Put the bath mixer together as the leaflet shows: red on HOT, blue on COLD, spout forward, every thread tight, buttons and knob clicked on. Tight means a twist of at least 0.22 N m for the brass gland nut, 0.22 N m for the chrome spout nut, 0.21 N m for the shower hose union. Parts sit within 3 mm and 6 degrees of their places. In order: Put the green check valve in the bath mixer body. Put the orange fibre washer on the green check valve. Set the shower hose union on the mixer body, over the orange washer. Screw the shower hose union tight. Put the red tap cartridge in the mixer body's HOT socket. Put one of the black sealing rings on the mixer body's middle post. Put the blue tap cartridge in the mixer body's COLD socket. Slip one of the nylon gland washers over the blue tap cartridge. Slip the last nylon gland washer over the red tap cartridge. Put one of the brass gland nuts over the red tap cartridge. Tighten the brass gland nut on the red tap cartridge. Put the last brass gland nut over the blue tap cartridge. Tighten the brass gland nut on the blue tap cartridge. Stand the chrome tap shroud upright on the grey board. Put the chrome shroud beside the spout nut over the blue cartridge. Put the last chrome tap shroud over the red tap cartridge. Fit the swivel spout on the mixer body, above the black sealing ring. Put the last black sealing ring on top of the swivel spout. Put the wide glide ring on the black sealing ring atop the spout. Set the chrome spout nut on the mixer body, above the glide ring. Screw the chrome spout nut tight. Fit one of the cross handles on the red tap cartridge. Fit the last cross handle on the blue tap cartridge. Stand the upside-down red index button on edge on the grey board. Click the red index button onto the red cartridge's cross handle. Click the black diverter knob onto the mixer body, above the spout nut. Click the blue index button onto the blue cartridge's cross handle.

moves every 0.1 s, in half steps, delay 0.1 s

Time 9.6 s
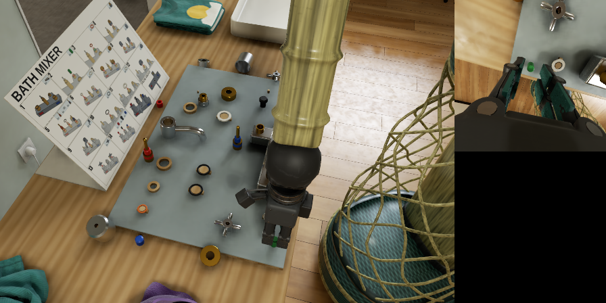C551 R528679346500600500524500597031e543514400

R502536499
R500528500
R501516502
hold
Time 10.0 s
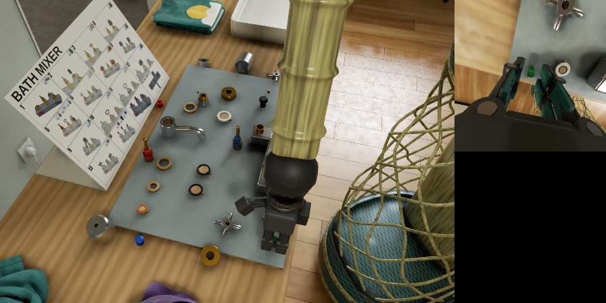C551 R528685346500600500524500597031e542519397

hold
R499498498500502500469
hold
hold
